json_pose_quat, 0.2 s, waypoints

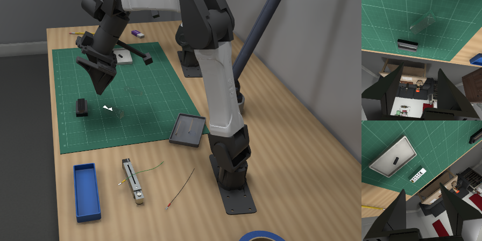R 316 -339 118, 55 27 -79, 13 90 41, 75. L 366 21 114, 50 5 -87, -8 100 1, 75. Camera 314 953 660, -15 -80 -58, -99 14 6
{"right": {"position": [0.316, -0.339, 0.118], "rotation": [0.272, 0.123, 0.937, 0.181], "gripper": 0.075}, "left": {"position": [0.366, 0.021, 0.114], "rotation": [0.259, -0.037, 0.965, 0.014], "gripper": 0.075}}

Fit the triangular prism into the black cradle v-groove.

{"done": true}
